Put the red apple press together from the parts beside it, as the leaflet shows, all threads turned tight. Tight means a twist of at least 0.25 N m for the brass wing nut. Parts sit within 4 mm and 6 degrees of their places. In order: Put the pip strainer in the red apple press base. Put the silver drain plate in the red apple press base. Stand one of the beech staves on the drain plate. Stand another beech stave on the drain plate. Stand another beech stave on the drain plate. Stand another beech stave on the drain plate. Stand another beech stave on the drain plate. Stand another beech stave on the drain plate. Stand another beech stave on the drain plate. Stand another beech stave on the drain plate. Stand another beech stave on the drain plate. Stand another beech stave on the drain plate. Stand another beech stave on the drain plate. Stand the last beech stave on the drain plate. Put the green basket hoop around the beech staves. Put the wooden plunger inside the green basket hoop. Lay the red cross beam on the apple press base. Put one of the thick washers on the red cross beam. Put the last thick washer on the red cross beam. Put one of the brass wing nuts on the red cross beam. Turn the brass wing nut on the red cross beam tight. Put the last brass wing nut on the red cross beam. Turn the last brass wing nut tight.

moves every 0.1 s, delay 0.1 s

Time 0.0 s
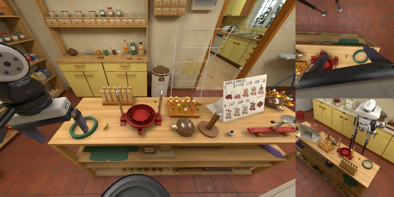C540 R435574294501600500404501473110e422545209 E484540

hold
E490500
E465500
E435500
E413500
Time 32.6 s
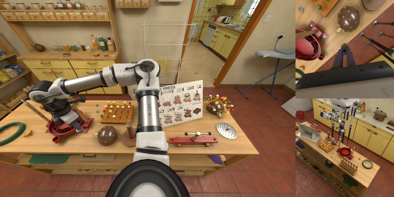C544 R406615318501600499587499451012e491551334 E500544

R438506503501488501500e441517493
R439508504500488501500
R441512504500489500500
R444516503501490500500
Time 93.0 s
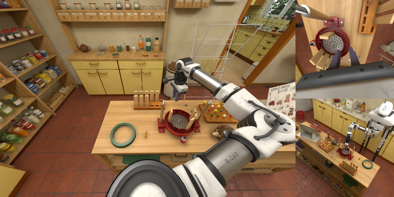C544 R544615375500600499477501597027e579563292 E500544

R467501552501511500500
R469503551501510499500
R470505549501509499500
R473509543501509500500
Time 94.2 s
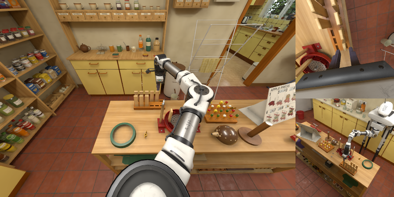C544 R523624408500600500500500600027e552569323 E500544

hold
R500506500
R499513499
R499520499
R500523499
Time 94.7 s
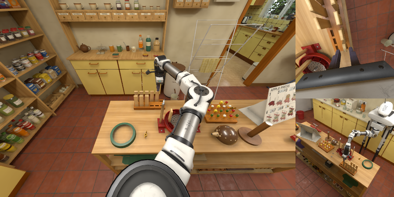C544 R523628408500600500500500600027e552571323 E500544

R500519500
R500513500
R500507500
R500504500
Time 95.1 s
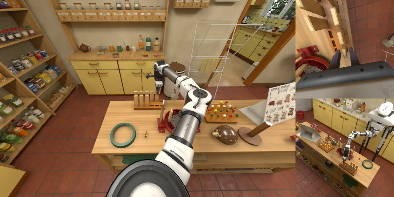C544 R523636408500600500500500600027e553574323 E500544

hold
hold
R500500500500500500473
hold
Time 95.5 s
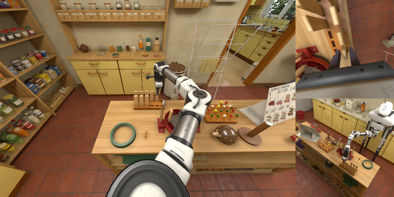C544 R523636408500600500500500600027e552575323 E500544

hold
hold
hold
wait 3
R500491500
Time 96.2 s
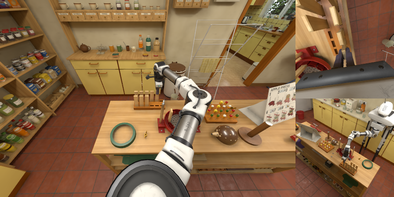C544 R523636408500600500500500600009e552575323 E500544

R500481500
R500474500
R503471498500502500500
R515473486500509500500
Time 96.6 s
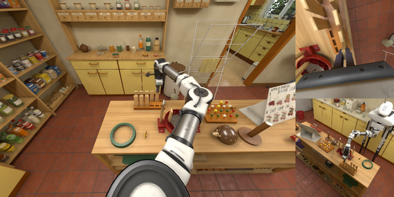C544 R523628408500600500500500600009e552570322 E500544

R530477474500516500500
R540482465500521500500
R543485462500524500500
R545488460499526500500
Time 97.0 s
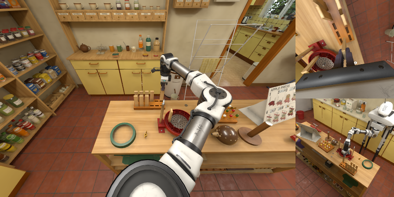C544 R536618396500600501526499597009e567564308 E500544

R547489459499526500500e533495455
R547490458499526501500e530496453
R546491459499526501500
R544492461499525500500
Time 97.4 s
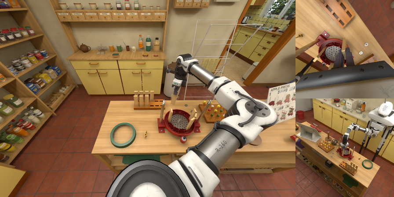C544 R556614378500600500561500579009e580561288 E500544

R542495464500524499500
R536502469500520500500
R528508475499516500500
R516513485499509500500
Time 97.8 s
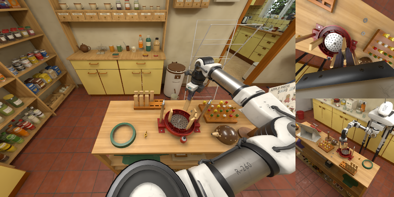C544 R573613363500600500584500555009e586560272 E500544

R506515495500503500500
R501511499500501500500
R500506500
hold
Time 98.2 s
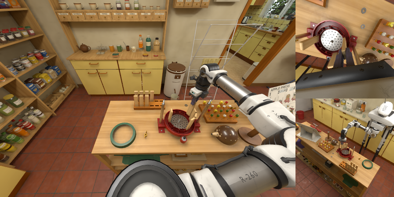C544 R576618360500600500587500549009e587562271 E500544

hold
hold
R499505500
R498511500
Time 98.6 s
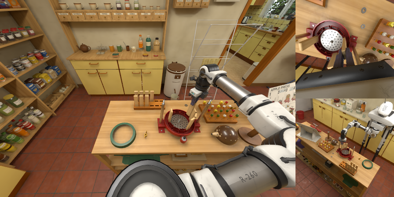C544 R576619361500600500587500550009e587562271 E500544

R499516500
R500518500
R500516500
R500511500
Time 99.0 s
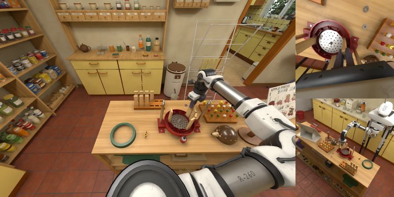C544 R576626360500600500587500550009e588566271 E500544

R500506500
R500503500
hold
hold
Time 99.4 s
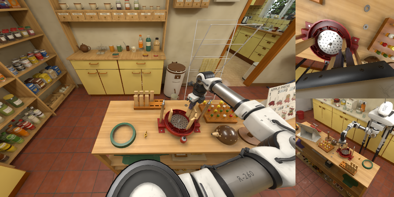C544 R576628360500600500587500550009e588567271 E500544

R500500500
hold
R500500500500500500515
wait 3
R500499500
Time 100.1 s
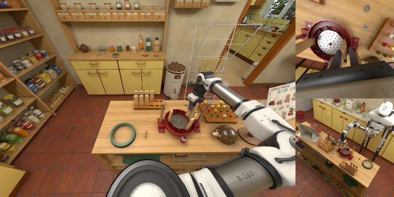C544 R576628360500600500587500550024e588567271 E500544

R500492500
R500484500
R500478500
R497476501500498500500
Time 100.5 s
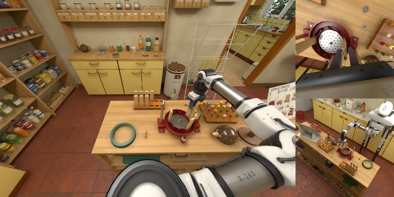C544 R576622360500600500587500550024e587564271 E500544

R481480509500492500500
R462486517500485500503
R452492521500481500500
R449495523500479500500
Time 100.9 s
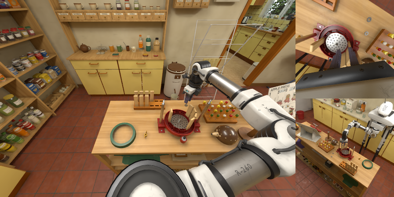C544 R562615367500600500576500565024e584560279 E500544

R446498524500478500500
R444500524500478500500
R444501524500478500500
R445501525500478500500
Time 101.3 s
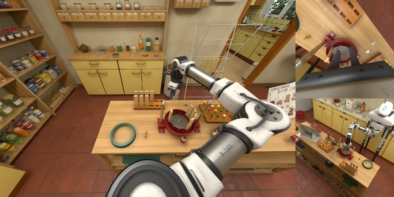C544 R538615377500600500550500587027e576560296 E500544

R445502525500478500500
R446503524501478500500
R449504523501480501500
R454506521500481501500
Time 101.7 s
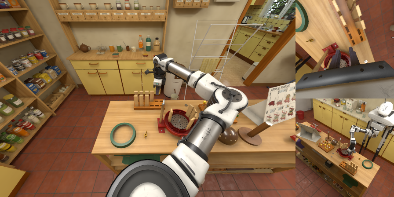C544 R514616388500600500519500598027e563562312 E500544

R461511517500484500500
R469515513501488500500
R482516508501493500500
R494515503
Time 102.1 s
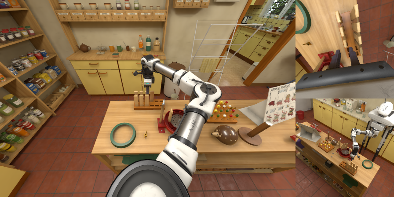C544 R501622394500600500501500600027e554566321 E500544

R500510501
R500505500
hold
hold
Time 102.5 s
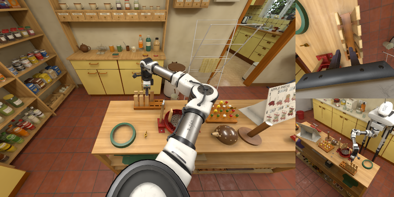C544 R501625394500600500500500600027e554567321 E500544

R501500500
hold
R500501500
R500505500
R500511500
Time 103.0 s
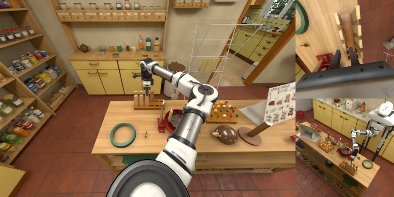C544 R501625394500600500501500600027e554568321 E500544

R500518500
R500522500
R500518499
R500511500
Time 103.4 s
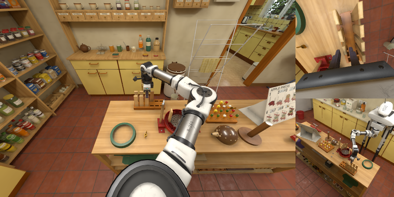C544 R501633394500600500501500600027e554571321 E500544

R500506500
R499504500
hold
hold
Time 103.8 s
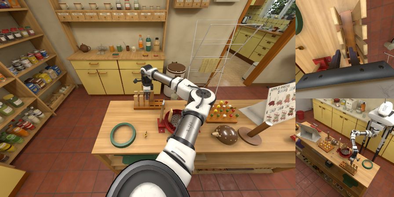C544 R501636394500600500500500600027e554572321 E500544

R501499500500500500473
hold
R500500500
hold
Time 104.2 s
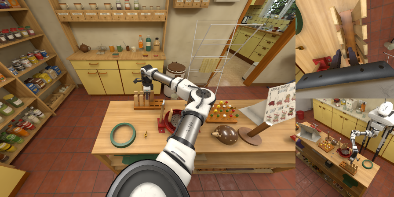C544 R501636394500600500501500600010e554572321 E500544

hold
hold
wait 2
R500492500
R500482500
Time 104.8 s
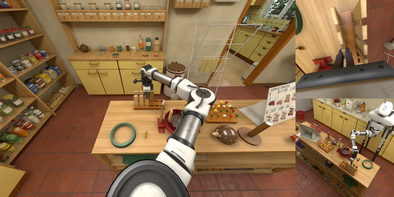C544 R501635394500600500500500600009e554572321 E500544

R500473500
R504470499500501500500
R521473492500505500500
R540478485500509500500
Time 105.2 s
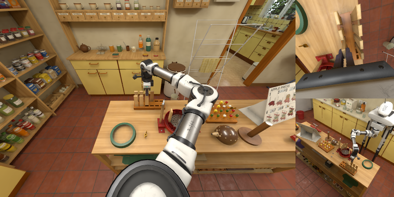C544 R502624394500600500502500600009e557566319 E500544

R551482480499511500500
R555485479499511500500
R557488479500512500500
R558490478500513500500e529498463
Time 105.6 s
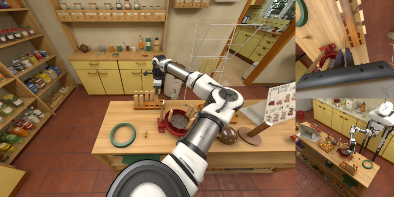C544 R525616385500600500518500598009e570562304 E500544

R559490477500513500500
R558491478499513500500
R556493479499512500500
R553496481500511500500
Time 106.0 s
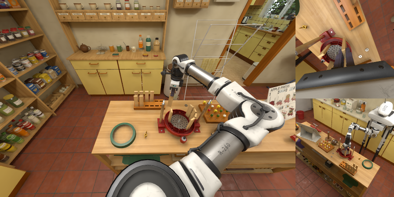C544 R550613375500600500537500593009e580561288 E500544

R546502483500510500500
R537508486500508499500
R522513492500505499500
R508514497
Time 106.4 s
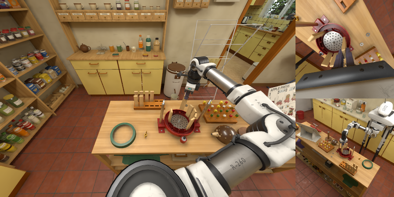C544 R569614368500600500549500587009e585562279 E500544

R501511499
R500506500
hold
hold
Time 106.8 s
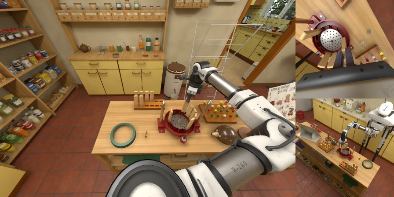C544 R570618368500600500550500587009e585564278 E500544

hold
R499505499
R498511498
R498516498
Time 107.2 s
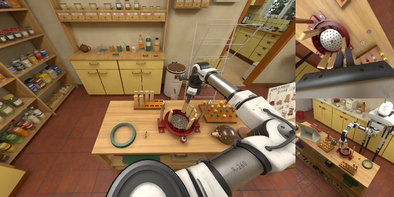C544 R569621367500600500550500587009e585565278 E500544

R499518499
R500516500
R500511500
R500506500
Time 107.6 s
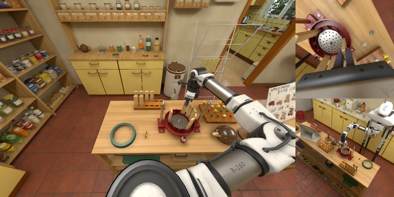C544 R569627367500600500550500587009e586568278 E500544

R500503500
hold
hold
R500500500500500500515
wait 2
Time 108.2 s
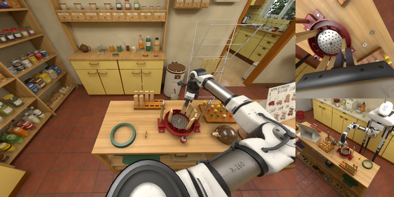C544 R569628367500600500550500587010e586568278 E500544

hold
hold
hold
R500496500
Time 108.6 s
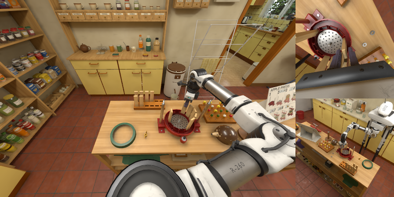C544 R569628367500600500550500587024e586568278 E500544

R500488500
R500481500
R500476500
R491477507500498500500
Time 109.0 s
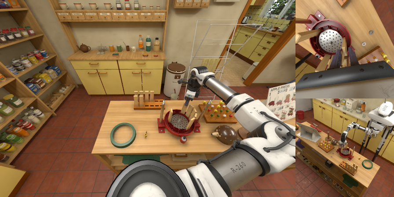C544 R569622367500600500550500587024e585565278 E500544

R472483520500493500500
R458489530499489500503
R454494534499488500500
R453498534500488500500
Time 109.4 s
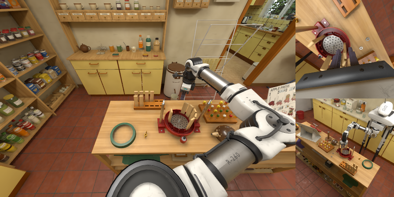C544 R556615376500600499540500592024e578562292 E500544

R451500535501487500500
R450501535501487500500
R451502535500487500500
R453503534500487500500
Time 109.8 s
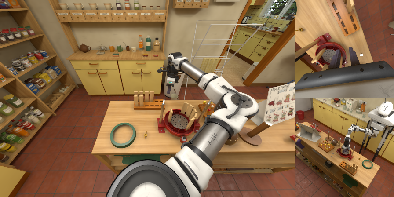C544 R535615392500600500521500598027e565563310 E500544

R456505532501488500500
R461509529501490500500
R467513524501492500500
R477516516500494500500
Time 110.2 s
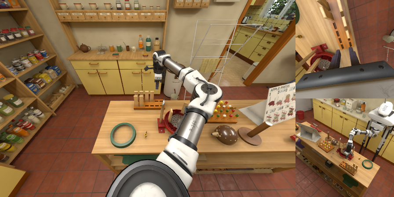C544 R516618405500600500505500600027e550566323 E500544

R490517508
R498513503
R500507500501500500500
R500503499
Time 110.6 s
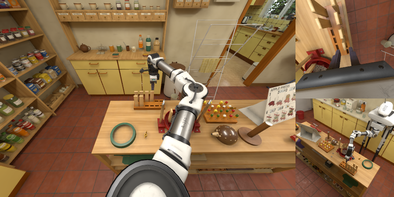C544 R512624409500600500501500600027e547569326 E500544

hold
hold
hold
R499506499
R499513499
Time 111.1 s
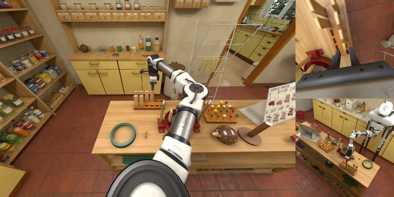C544 R512625408500600500501500600027e548569325 E500544

R499520499
R500523499
R500519500
R500512500
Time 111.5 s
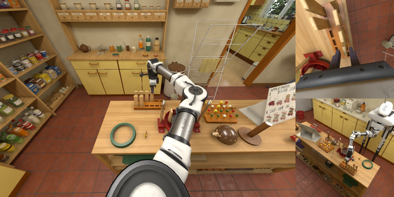C544 R512634408500600500500500600027e548573325 E500544

R500507500
hold
R500501500
R500500500500500501473
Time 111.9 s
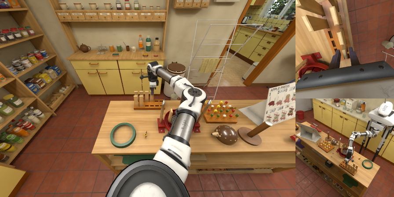C544 R512636408500600500501500600027e548574325 E500544

hold
R500500500500500500500
hold
hold
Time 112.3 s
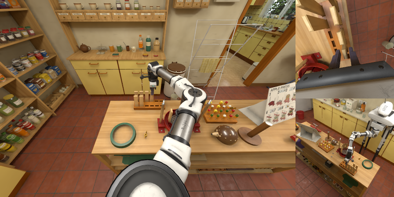C544 R512636408500600500501500600016e549574325 E500544

hold
hold
hold
R500493500
R500485500
